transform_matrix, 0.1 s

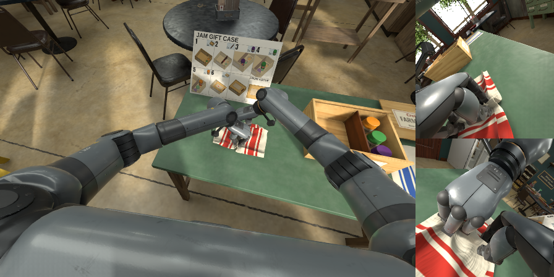R 601 -78 17, 0 1 -100, 6 100 1, 0, tips 17 32 123, 24 49 124, 6 48 124, -14 43 56. L 514 -76 17, 1 -1 -100, 6 100 -1, 0, tips 16 -33 124, 24 -50 124, 6 -48 125, -14 -43 56. Base. Head 8 58. Camera 115 10 666, 53 7 -85, 14 -99 0
right matrix: -0.998 0.060 -0.005 0.601 0.060 0.998 0.006 -0.078 0.005 0.006 -1.000 0.017; gripper: 0.000; thumb: 0.017 0.032 0.123; index: 0.024 0.049 0.124; middle: 0.006 0.048 0.124; ring: -0.014 0.043 0.056
left matrix: -0.998 0.063 0.006 0.514 0.063 0.998 -0.006 -0.076 -0.007 -0.006 -1.000 0.017; gripper: 0.000; thumb: 0.016 -0.033 0.124; index: 0.024 -0.050 0.124; middle: 0.006 -0.048 0.125; ring: -0.014 -0.043 0.056
base: 0.000 0.000 0.000
head: 0.139 1.012

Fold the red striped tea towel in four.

right matrix: -0.998 0.060 -0.011 0.602 0.060 0.998 0.005 -0.079 0.012 0.004 -1.000 0.011; thumb: 0.021 0.066 0.108; index: 0.023 0.031 0.115; middle: 0.006 0.033 0.115; ring: -0.013 0.042 0.057
left matrix: -0.998 0.062 0.000 0.515 0.062 0.998 -0.002 -0.075 -0.001 -0.002 -1.000 0.011; thumb: 0.021 -0.068 0.108; index: 0.023 -0.033 0.116; middle: 0.006 -0.032 0.114; ring: -0.013 -0.043 0.056
head: 0.137 1.012
